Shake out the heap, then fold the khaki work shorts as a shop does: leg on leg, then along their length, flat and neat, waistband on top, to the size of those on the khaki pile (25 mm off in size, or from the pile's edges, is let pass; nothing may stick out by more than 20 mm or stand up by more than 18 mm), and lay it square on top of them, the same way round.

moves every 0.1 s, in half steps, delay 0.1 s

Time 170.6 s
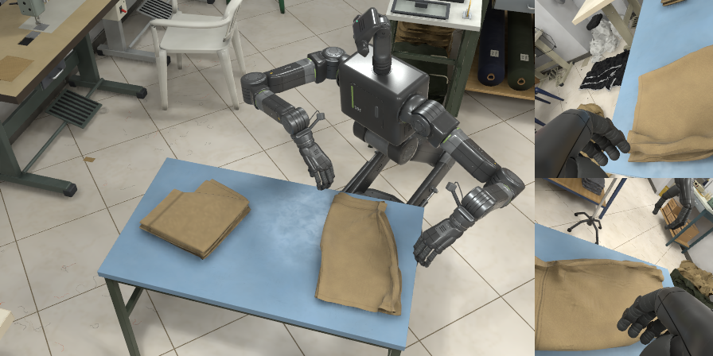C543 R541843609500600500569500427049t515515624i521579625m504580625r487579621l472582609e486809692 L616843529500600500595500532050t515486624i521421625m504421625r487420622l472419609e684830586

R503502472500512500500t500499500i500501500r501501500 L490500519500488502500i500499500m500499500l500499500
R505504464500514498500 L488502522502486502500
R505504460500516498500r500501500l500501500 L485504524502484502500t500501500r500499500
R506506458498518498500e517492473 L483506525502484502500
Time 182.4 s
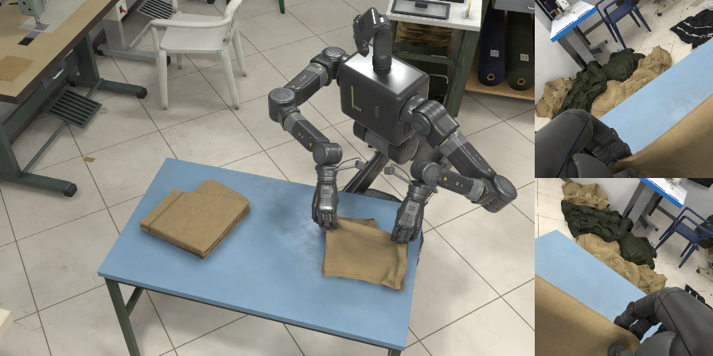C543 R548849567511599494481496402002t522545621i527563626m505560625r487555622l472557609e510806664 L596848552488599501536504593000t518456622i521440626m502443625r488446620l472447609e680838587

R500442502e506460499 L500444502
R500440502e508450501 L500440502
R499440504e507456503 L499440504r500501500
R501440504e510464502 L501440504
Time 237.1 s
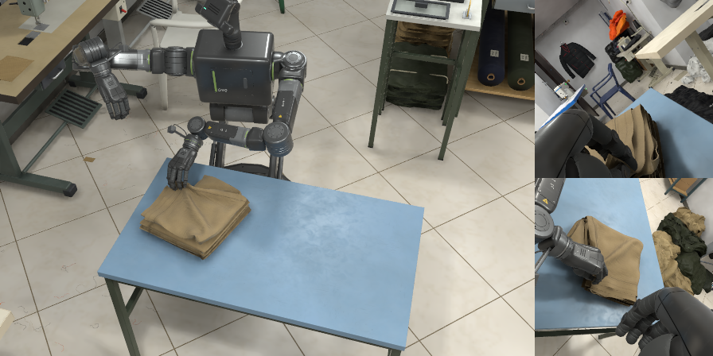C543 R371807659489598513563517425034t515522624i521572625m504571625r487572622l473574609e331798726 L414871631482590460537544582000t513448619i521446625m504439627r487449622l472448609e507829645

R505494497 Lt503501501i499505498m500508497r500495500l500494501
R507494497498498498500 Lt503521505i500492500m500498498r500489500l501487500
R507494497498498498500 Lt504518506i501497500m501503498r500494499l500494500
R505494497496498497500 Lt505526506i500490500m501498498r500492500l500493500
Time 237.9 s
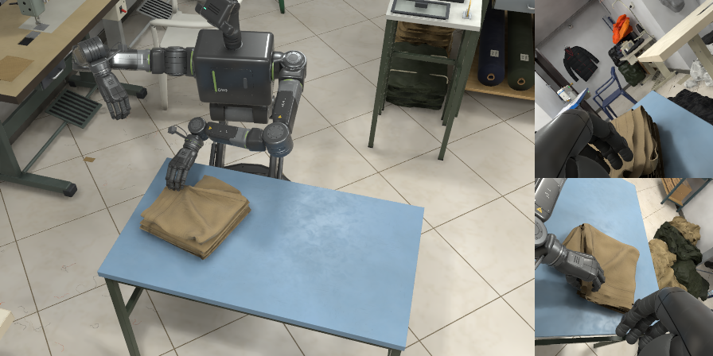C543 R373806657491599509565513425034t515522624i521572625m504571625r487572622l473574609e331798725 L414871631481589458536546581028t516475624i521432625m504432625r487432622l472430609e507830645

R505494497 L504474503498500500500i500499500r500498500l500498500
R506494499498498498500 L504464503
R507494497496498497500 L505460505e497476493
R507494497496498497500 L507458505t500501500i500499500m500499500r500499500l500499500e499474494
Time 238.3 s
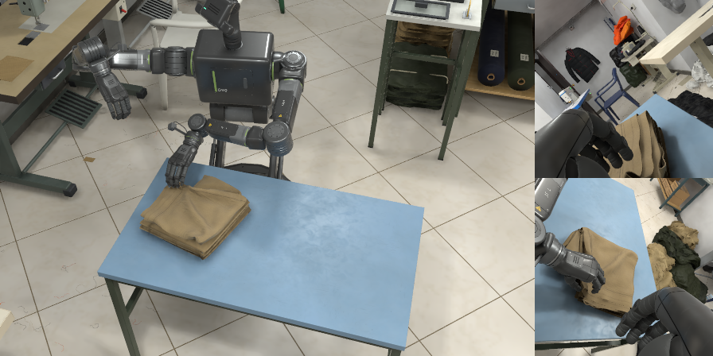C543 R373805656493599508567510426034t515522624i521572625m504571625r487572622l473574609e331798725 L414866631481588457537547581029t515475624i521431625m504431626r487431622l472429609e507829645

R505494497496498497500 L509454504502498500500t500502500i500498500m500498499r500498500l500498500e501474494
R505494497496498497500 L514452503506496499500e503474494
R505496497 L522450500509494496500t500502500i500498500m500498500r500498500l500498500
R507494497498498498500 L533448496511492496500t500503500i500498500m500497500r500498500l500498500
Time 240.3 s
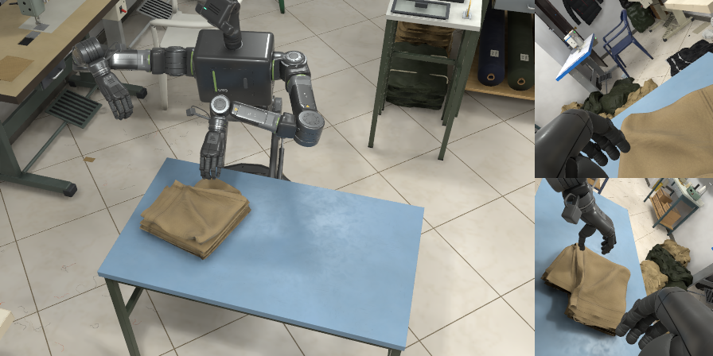C543 R376803652500600500570500429034t515522624i521572625m504571625r487572622l473574609e331798725 L448843620496598480521521596050t515486624i521421625m504421625r487420622l472418610e532815641

hold
L491506502500502500500m500501500r500501500l501501500
L483512505500504500500t500499500m500500501
L474520509500506500500t500494500i500502500m500501500l500502500
L471524511500506500500t500498500m500502500r500502500l500501500
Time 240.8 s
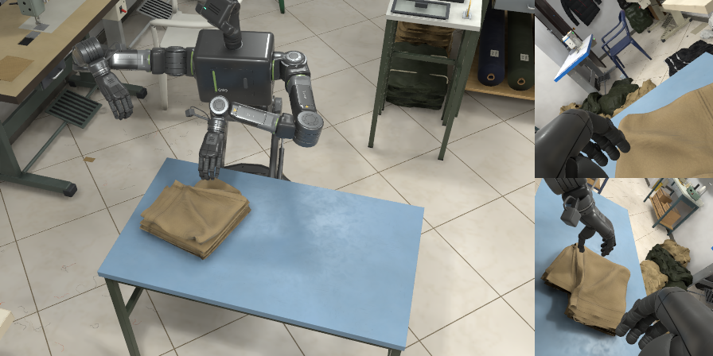C543 R376803652500600500570500429034t515522624i521572625m504571625r487572622l473574609e331798725 L446844620496598480522520595050t515486624i521421625m504421625r487421622l473418610e531816641

L470530511500508500500t500495499i500503500l500502500
L472534509500508500500t500490498i500506499m500504499r500503500l500502500
L477538506498508500500t500499500i500501500m500501500e487516502
L480540506500508502500t500495500i500503500m500502500l500502500e491516502
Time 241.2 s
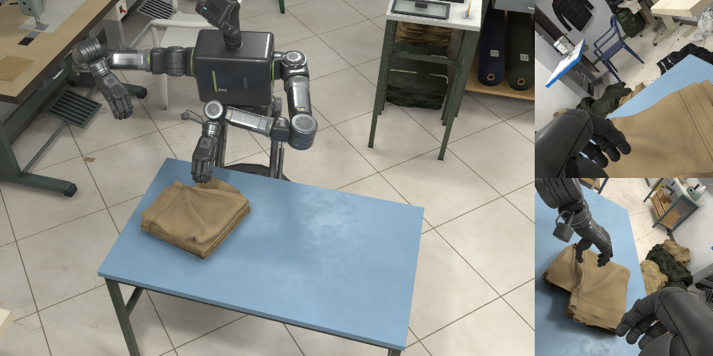C543 R376803652500600500570500429034t515522624i521572625m504571625r487572622l473574609e331798725 L440850622495598480527520594041t515479624i521424625m504423625r487423622l473421610e527819641

L489538504500506502500t500505501i500499500
L495542503500504500500i500499500m500501500
L498540500
L498538500
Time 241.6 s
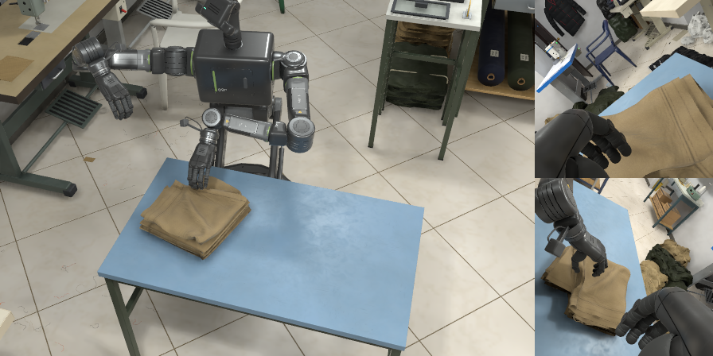C543 R376803652500600500570500429034t515522624i521572625m504571625r487572622l473574609e331798725 L436859622494598481531520593039t515479624i521425625m504425625r487424622l472422610e526823642

L500532502
L502526502t500498500i500502500m500502500r500503500l500501500
L504514503t500496500i500501500m500501500l500503500
L504506503t501486497i500506499m500503499r500505500l500505500
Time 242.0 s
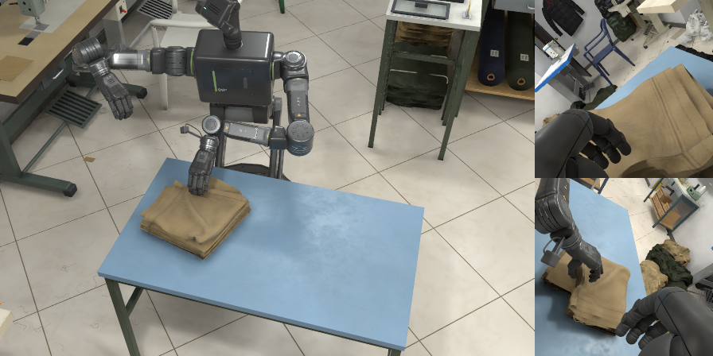C543 R376803652500600500570500429034t515522624i521572625m504571625r487572622l473574609e331798725 L436866622494598480531520593041t515481624i521425625m504425625r487425622l472423610e525827643

Lt500497500i500503500m500504500r500504500l500503500
L503498505t499498501i500503501r500506500l500504500
Lt499501502i500502501m500504501l500504500
L503498505i500504500m500504500r500506500l500504500
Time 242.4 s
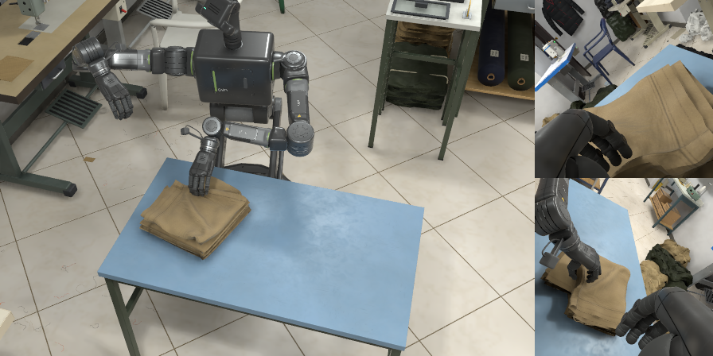C543 R376803652500600500570500429034t515522624i521572625m504571625r487572622l473574609e331798725 L436867623494598480531520593030t516474624i521429625m504429625r487430622l472427610e526828643

L503498505t500495500i500506500m500505500l500505500
L505498507t500494500i500505500m500505500r500505500l500505500
Li500505500m500505500r500504500l500506500
L503498505t500495500i500505500m500505500r500506500l500506500
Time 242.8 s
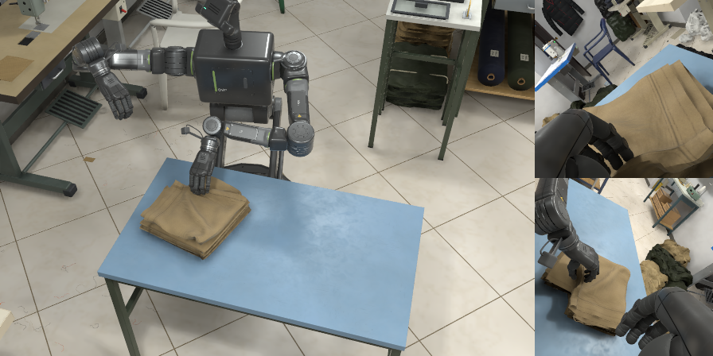C543 R376803652500600500570500429034t515522624i521572625m504571625r487572622l473574609e331798725 L436867623494598480531521593021t515470625i521434625m504435625r487436622l472433610e526828643

L503498505t500495500i500505500m500505500l500505500
L503498507t500495500i500505500m500505500r500506500l500506500
Lt500495500i500506500m500505500r500506500l500506500
L503498505t500495500i500506500m500505500r500506500l500506500
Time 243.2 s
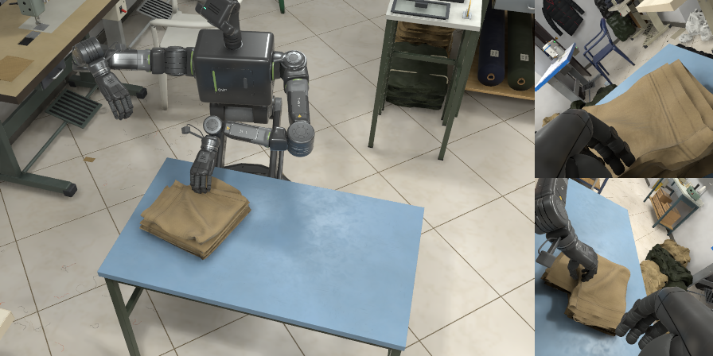C543 R376803652500600500570500429034t515522624i521572625m504571625r487572622l473574609e331798725 L437867624494598480531521593009t515465625i521440626m504441625r487442622l472440610e526828643

Lt500494500i500506500m500505500r500506499l501506500
Lt500494500i500506500m500505500r500507499l501506500
L503498505496500501500t500493499i500507499m500506500l501506499
L505498507493500503500t500492499i500509498m500506500
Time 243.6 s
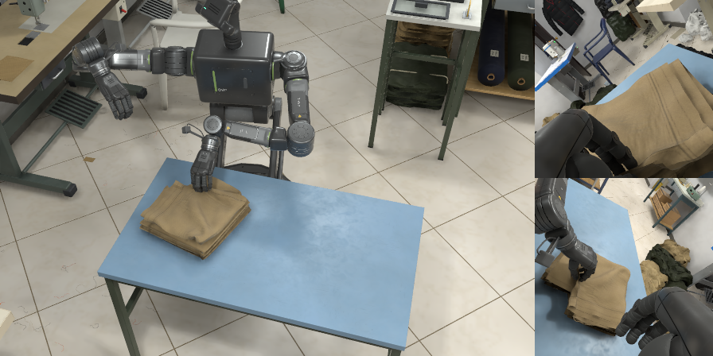C543 R376803652500600500570500429034t515522624i521572625m504571625r487572622l473574609e331798725 L437867624494598480531521593001t515461626i521444627m504446626r487450622l472447610e526828643

L504498509491500504500t500496498i499506498m500507499e504500499
L504498509489500504500t502477491i498515494m500507496e502500498
L506498511485500505500t504457480i496524489m501513493e502502500
L506498511485500505500t507445469i496529484m502515490
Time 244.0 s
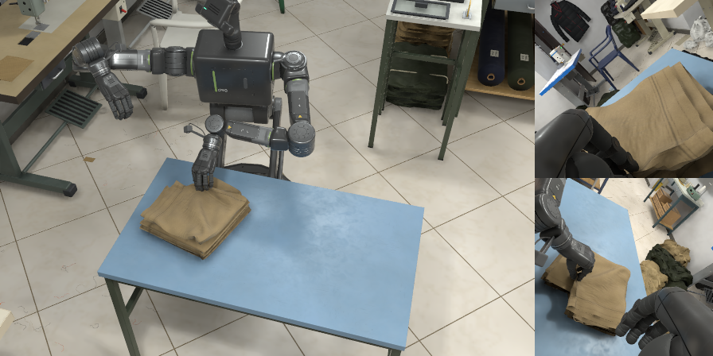C543 R376803652500600500570500429034t515522624i521572625m504571625r487572622l473574609e331798725 L437867625492596475530527592000t515464626i521448626m504449627r487453621l473451609e527829643

L506498511485500505500m502515491
L506500511487500504500i495528485
L506500509489500504500t509452471i495528485
L506498509491500502500m501517491
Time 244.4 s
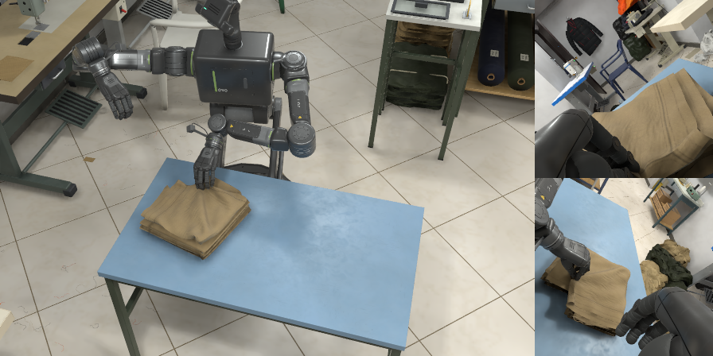C543 R376803652500600500570500429034t515522624i521572625m504571625r487572622l473574609e331798725 L438867627489593465529537588000t513457625i523449626m504448627r487453621l473451609e528830644

hold
hold
hold
hold
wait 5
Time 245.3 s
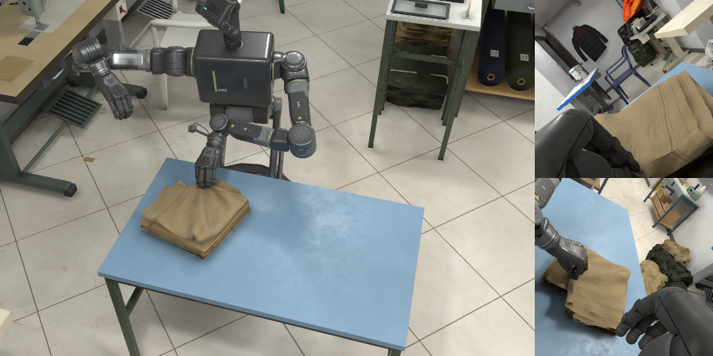C543 R376803652500600500570500429034t515522624i521572625m504571625r487572622l473574609e331798725 L439867628488592462529540587000t513457625i522448626m504448627r487453621l473451609e528831644

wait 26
L502500502498500502500
L499504504495500503500
L499506506493500503500
L499506506491500504500
L499504506491500504500
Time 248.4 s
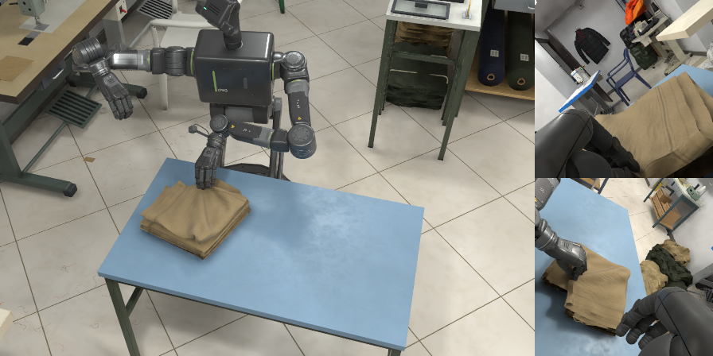C543 R376803652500600500570500429034t515522624i521572625m504571625r487572622l473574609e331798725 L438868628487590459529543586000t513457625i522448626m504448627r487453621l473451609e528832644

L499506506m502517491
L501502506t507464481i496521490m501511494r500497500l499497501
L505500507498500500500t504482493i498511496m501507497
L506498509t503503499i498497499m501497499r500491500l500493500
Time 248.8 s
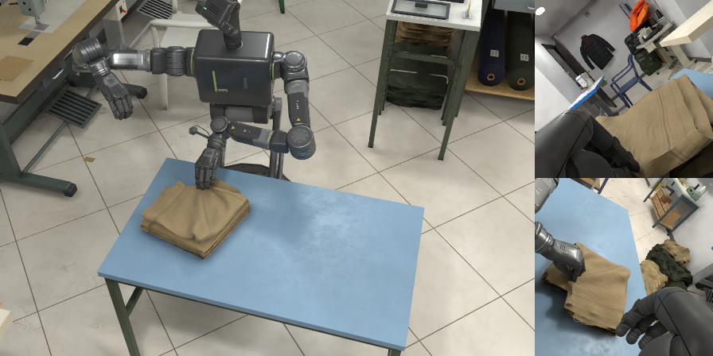C543 R376803652500600500570500429034t515522624i521572625m504571625r487572622l473574609e331798725 L438869629485588456528547584000t513457625i522448626m503448627r487453621l473451609e527833645

L506498509t503499499i498501499m501503498r501498500l500498500
L506498509t503505499i498496499m501497498r501494500l500495500
L507498507t503510499i499491498m501492499r500491500l500492500
Lt502517498i499483498m501484499r500486500l500488500
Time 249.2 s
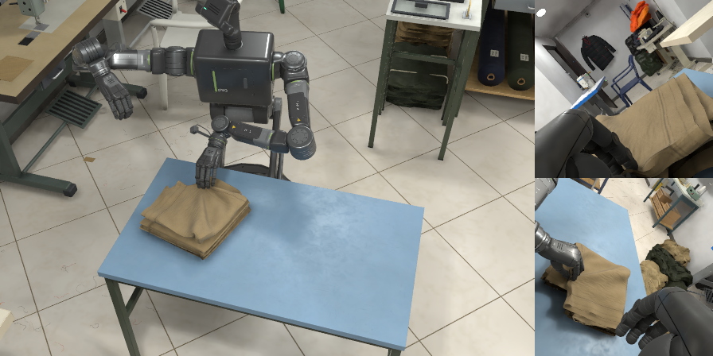C543 R376803652500600500570500429034t515522624i521572625m504571625r487572622l473574609e331798725 L439869630485588455528547584000t514460625i521446626m504446626r488447621l472446609e527834645

L504496503t501505499i500495499m500496500r500498500l500497500
L504486503t499503500i500498501m500498500r500498500l500496500
L504474503t499504501i501497501m500496500r500494500l500492500e499484494
L504464503t499505501i500495501m500494500r500492500e499478494
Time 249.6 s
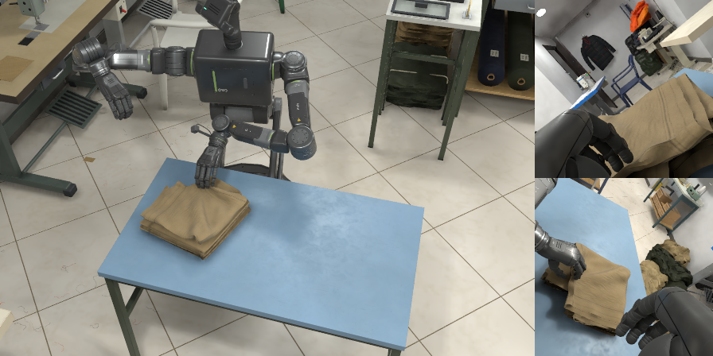C543 R376803652500600500570500429034t515522624i521572625m504571625r487572622l473574609e331798725 L439869631485588455528547584019t516470623i521436625m504437625r488439621l472438609e528834645

L506460503t500503500i500497500m500497500r500495500l500495500e499478494
L507456503502502500500t500502500i500498500m500498500r500498500l500497500e503478494
L509454504r500499500e507474493
L512452502507506497500
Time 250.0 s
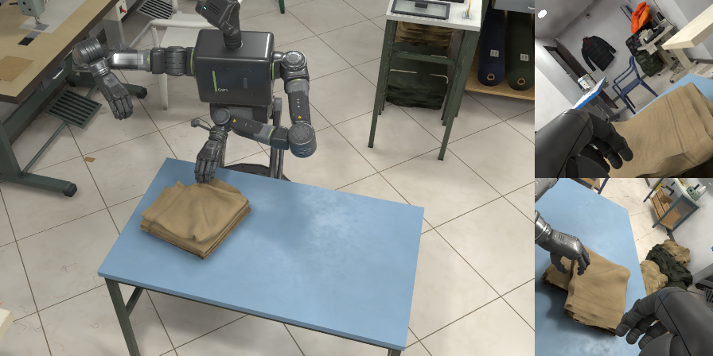C543 R376803652500600500570500429034t515522624i521572625m504571625r487572622l473574609e331798725 L440861631485588456528547584028t515474624i521432625m504432625r488431621l472429609e528829643

L516448503509508496500
L524448502511510494500
L529444499511512494500
L535444498513512494500e549456501
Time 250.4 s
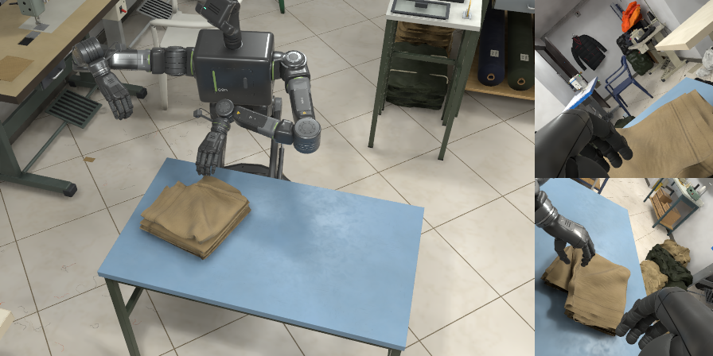C543 R376803652500600500570500429034t515522624i521572625m504571625r487572622l473574609e331798725 L443852632485591461534541585030t515475624i521430625m504431625r487430621l472428609e532823642

L537442499513512496500e550454503
L541442498513512494500
L542446496513514494500
L542448496513514494500
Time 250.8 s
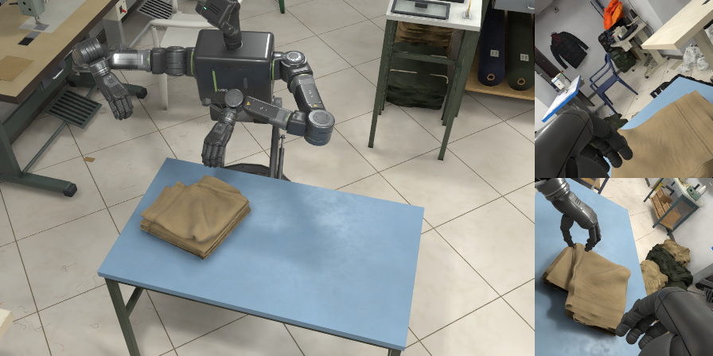C543 R376803652500600500570500429034t515522624i521572625m504571625r487572622l473574609e331798725 L450841631486595471542532585030t515475624i521430625m504431625r487430621l472428609e543815643

L542450494513514494500
L542452492512514492500
L542456492512514490500
L540460493512516492500
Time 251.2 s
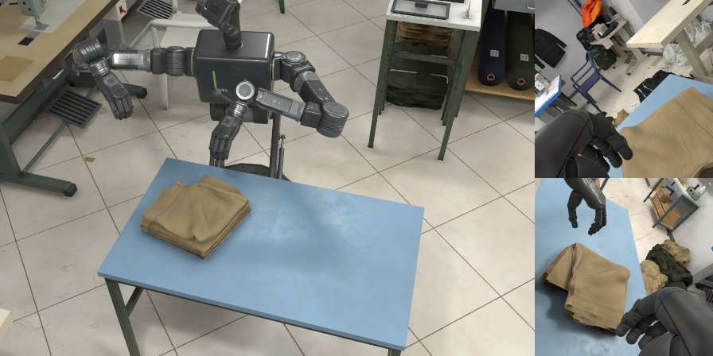C543 R376803652500600500570500429034t515522624i521572625m504571625r487572622l473574609e331798725 L458831630488597481552522582030t515475624i521430625m504431625r487430621l472428609e553808646

L540460491512516492500
L540462491510516492500
L540466491509514494500
L538470493509512494500
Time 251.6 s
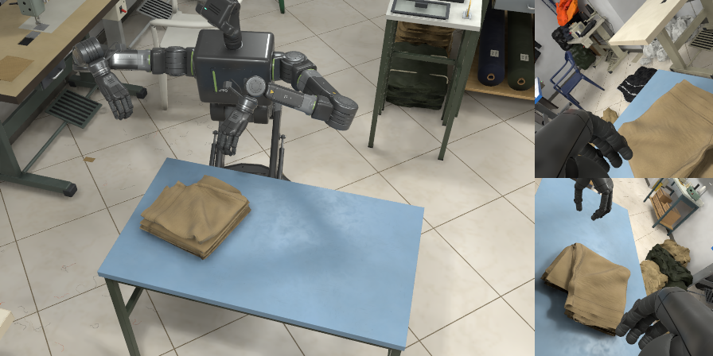C543 R376803652500600500570500429034t515522624i521572625m504571625r487572622l473574609e331798725 L466824628493599490562513578030t515475624i521430625m504431625r487430621l472428609e560804650

L538474493507512493500
L536476493507512493500
L532480492507510495500e516488511
L530482491507508495500
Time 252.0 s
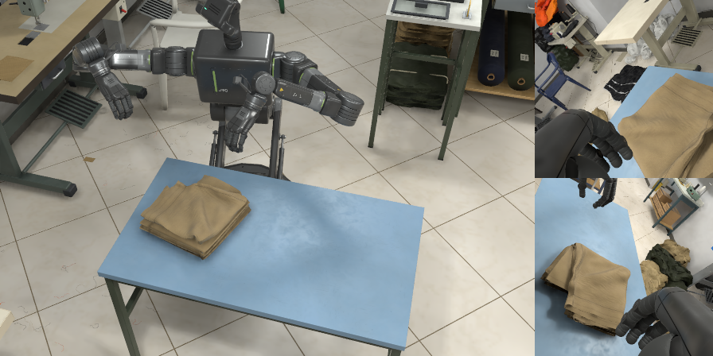C543 R376803652500600500570500429034t515522624i521572625m504571625r487572622l473574609e331798725 L473819627497600496569505572030t515475624i521430625m504431625r487430621l472428609e565802652

L525484495505508495500
L517488497
hold
hold
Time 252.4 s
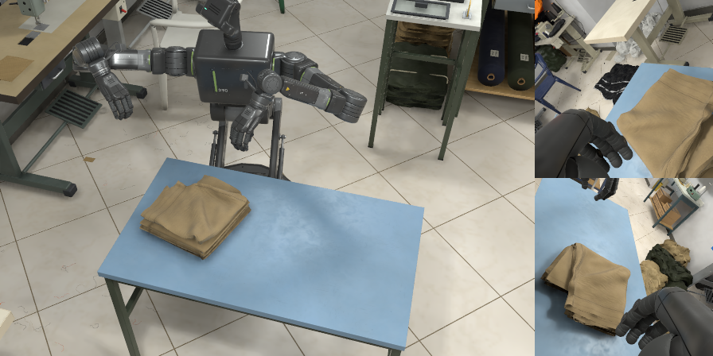C543 R376803652500600500570500429034t515522624i521572625m504571625r487572622l473574609e331798725 L478816626499600500573501569030t515475624i521430625m504431625r487430621l472428609e567801654

hold
hold
L497502504498498502500t500502500i500499500m500498500r500498500l501499500
L491506502495494503500t500503500i500497500m500497500r500496500l501497500
L487510504493492505500t500503500r500497500
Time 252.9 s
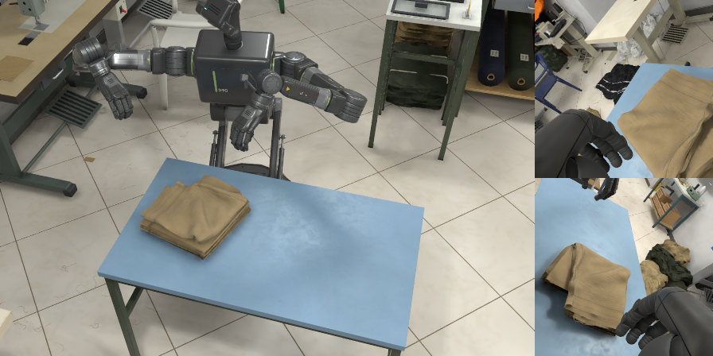C543 R376803652500600500570500429034t515522624i521572625m504571625r487572622l473574609e331798725 L477816625499600499572502569031t515476624i521430625m504430625r487429621l472428610e567801654

L485510503493490505500t500503500i500497500m500497500r500497500l500497500
L484512501491488506500t500503500i500497500m500497500r500497500l500497500
L482516501490488508500t500503500
L482520501490488508500t500504500i500496500m500496500r500496500l500496500
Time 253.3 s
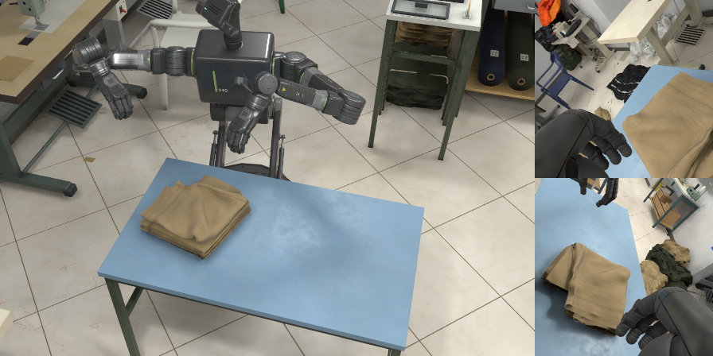C543 R376803652500600500570500429034t515522624i521572625m504571625r487572622l473574609e331798725 L474819625495600493566508574039t515480624i521426625m504426625r487425622l473424610e566802653

L481522503488488508500i500498500r500498500
L482526501488486508500t500505500i500495500m500495500r500495500l500495500
L482530499488484508500t500503500i500498500m500498500r500498500l500498500
L480534496488484508500t500506500i500494500m500495500r500494500l500495500
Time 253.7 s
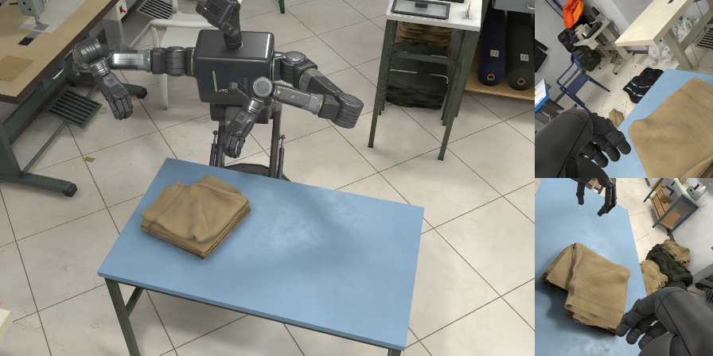C543 R376803652500600500570500429034t515522624i521572625m504571625r487572622l473574609e331798725 L469824625491598485559517579048t515484624i521422625m504422625r487421622l473419610e564805652

L480536496486484510500t500502500i500498500m500498500r500498500l500498500
L483538495486484510500t500507500i500494500m500493500r500494500l500496500
L483540495486484510500t500502500i500498500m500498500r500498500l500499500
L483542495486484510500t500507500i500493500m500493500r500493500l501496500e479528492
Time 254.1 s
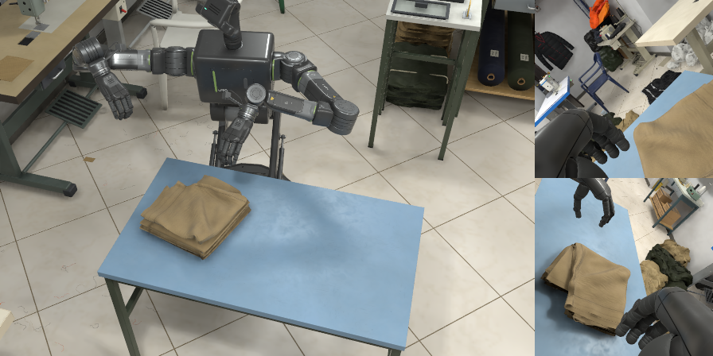C543 R376803652500600500570500429034t515522624i521572625m504571625r487572622l473574609e331798725 L465831623487596475548528583058t515489624i521417625m504417625r487416622l472415610e561810650

L485542495488486510500t501502500i500498500m500499500r500498500l500497500e479530494
L487540493488488508500t501505500i500495500m500495500r500495500l500497499
L487542493489488506500l500497499
L489542492489488504500t500503500l500497499
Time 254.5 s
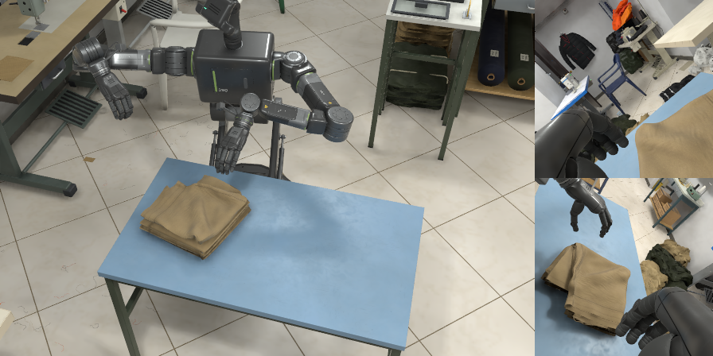C543 R376803652500600500570500429034t515522624i521572625m504571625r487572622l473574609e331798725 L462840621484593466538538584066t515494624i521412625m504412625r487412622l473412610e557817649

L489542492491490502500
L492542490491492502500
L491540492493492503500
L493536493493492503500e488524500
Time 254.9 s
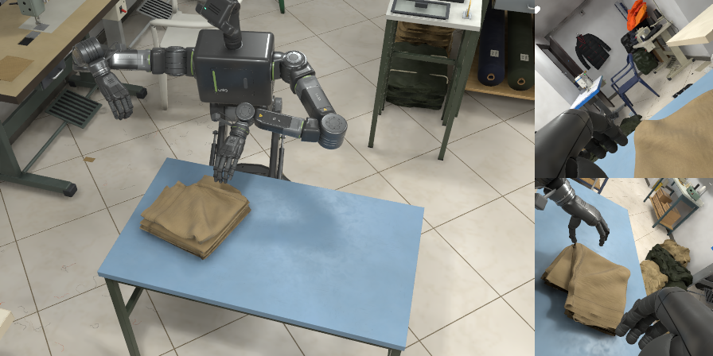C543 R376803652500600500570500429034t515522624i521572625m504571625r487572622l473574609e331798725 L459849619485590459532544584070t515496624i521411625m504411625r487410622l473409608e553824648

L495530493493494503500e490516500
L499518496e494510501
hold
hold
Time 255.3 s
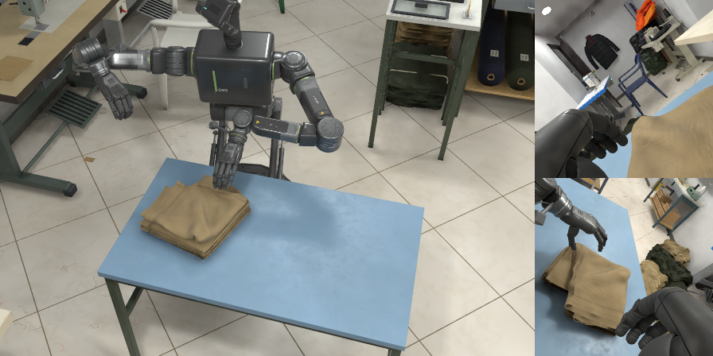C543 R376803652500600500570500429034t515522624i521572625m504571625r487572622l473574609e331798725 L458854617485588455528547584070t515496624i521411625m504411625r487410622l473409608e551828648

hold
L502504500
L500512498
L499522496
L497526495
